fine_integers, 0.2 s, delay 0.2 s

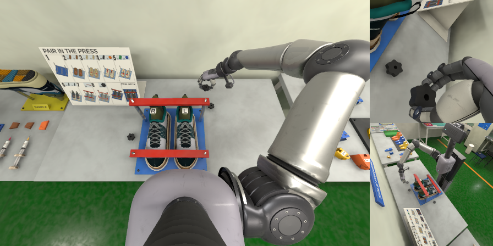R 545 -110 929, 0 0 -100, 31 95 0, 29, tips 13 17 104, 20 59 105, 5 59 105, -9 35 50. Base. Head 0 66. Camera 111 -1 1441, 41 0 -91, 0 -100 0
54456,-11000,92889,-4875,-31021,-64,2938,1308,1696,10444,1996,5908,10532,495,5879,10540,-870,3488,4953,0,0,0,3,11505

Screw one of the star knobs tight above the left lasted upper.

50352,-10428,103231,2662,-31325,45,1474,1429,3696,9937,1890,5010,10329,510,4891,10226,-868,3570,4808,-21,7,0,18,11496
